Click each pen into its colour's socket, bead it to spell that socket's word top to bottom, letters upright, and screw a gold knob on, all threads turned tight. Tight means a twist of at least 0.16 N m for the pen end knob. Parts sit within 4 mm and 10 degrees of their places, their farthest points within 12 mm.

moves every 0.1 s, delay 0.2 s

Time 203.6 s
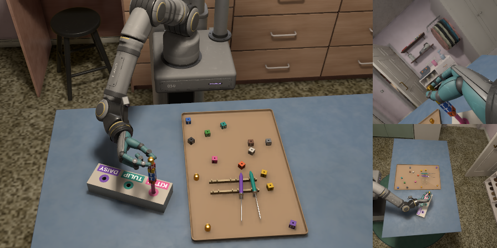C546 R477705422590503456456500410003t513529605i513553606m505536562e472661523

Rm500500501
Rt500498500i500504500
Rt500497500i500503500
Rt500497500i500504500
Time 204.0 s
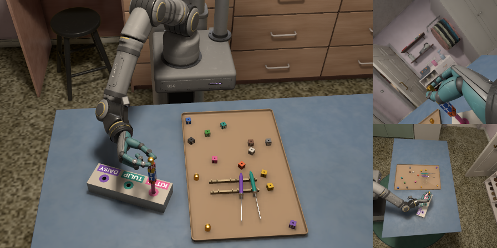C546 R477705422590503456456500410005t513528605i513555606m505536562e472661523

Rt500495500i500502500
hold
Ri499499500
hold
hold
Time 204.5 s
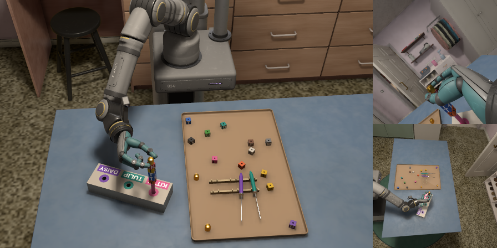C546 R477705422590503456456500410011t513523605i513558606m505536562e472661523

hold
Rt500505500i501493500m500500501
hold
Rt500505500i501492499
Rt500505500i500497499
Rt500505500
